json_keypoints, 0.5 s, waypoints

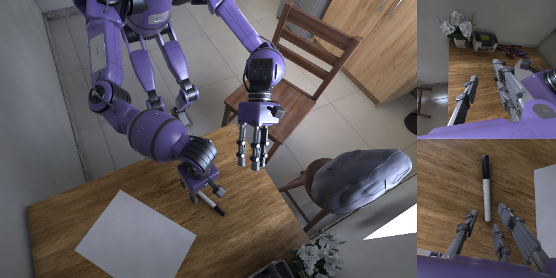R 773 -142 40, 1 0 -100, 13 -99 0, 42. L 810 20 179, 72 -38 -59, -9 -89 45, 42. Camera 968 -247 776, -41 26 -88, 45 89 6
{"right": {"points": [772.3, -142.4, 159.7, 769.0, -111.4, 39.7, 777.0, -173.1, 39.7]}, "left": {"points": [724.1, 65.3, 249.2, 807.4, -7.1, 192.9, 813.1, 47.6, 164.9]}}

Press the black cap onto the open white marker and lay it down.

{"right": {"points": [744.8, -144.2, 196.9, 772.1, -110.8, 80.7, 780.0, -172.5, 81.5]}, "left": {"points": [723.8, 65.3, 249.4, 807.1, -7.0, 193.0, 812.9, 47.6, 165.0]}}
